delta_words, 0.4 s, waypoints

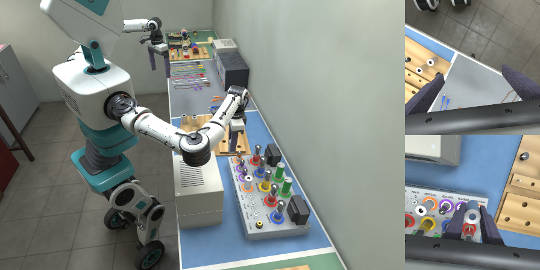R 120 732 797, 0 100 1, -12 -1 99, 29. L -248 634 1326, 0 100 0, -69 0 72, 128. Base. Camera 916, -1 64 77, 100 1 0

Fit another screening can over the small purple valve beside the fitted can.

R right 48 up 5 near 66 tipaway 0 close 10 L right 0 B500500500
